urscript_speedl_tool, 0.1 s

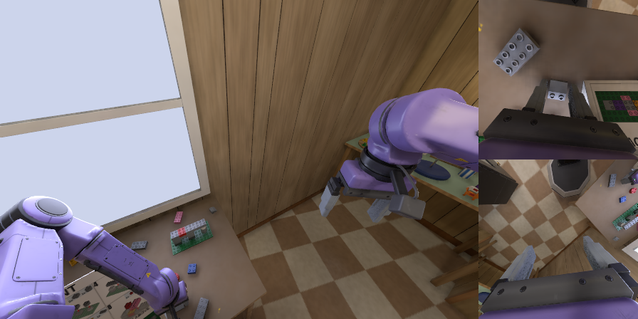R 242 305 207, 0 100 0, -99 0 13, 94. L -223 778 135, 0 100 0, -91 0 -42, 43. Base. Camera 794, 0 61 79, 100 0 0

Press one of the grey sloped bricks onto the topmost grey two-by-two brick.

speedl(in_tool([0.000, 0.000, 0.000, 0.00, 0.00, 0.00]), a=5) # right
rq_move(0) # right
speedl(in_tool([0.000, 0.000, 0.000, 0.00, 0.00, 0.00]), a=5) # left
rq_move(218) # left
set_base([0.000, 0.000, 0.00])
